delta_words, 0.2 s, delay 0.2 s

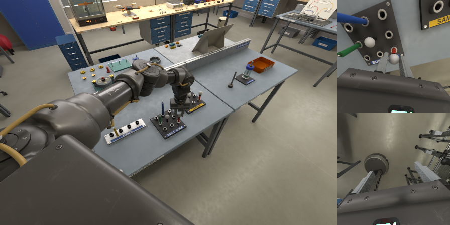R 603 404 -49, 0 100 0, 85 0 -52, 110. L 63 678 578, 0 100 0, 100 0 6, 30. Base. Head 32 49. Camera 778, 0 75 66, 100 0 0

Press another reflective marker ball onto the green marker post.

R right 0 L up 10 tipaway 0 open 4 B500500500 E500500
